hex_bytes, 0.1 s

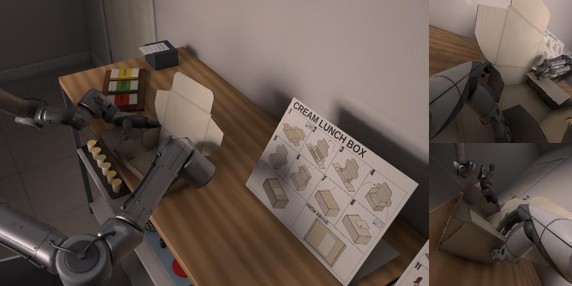R -91 851 1016, 4 87 49, -39 -43 81, 43, tips 14 22 134, 25 81 135, 7 81 135, -11 75 131. L -220 888 1155, 39 50 -77, -89 0 -45, 104, tips 6 39 115, 25 -143 111, 7 -142 113, -11 -140 112. Base. Camera 920, 0 60 80, 100 0 0

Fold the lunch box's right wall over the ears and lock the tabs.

800800800800800800BAA800800800800800800800800800800800800800800800800800800000800800800800800800800800800800800800800800800
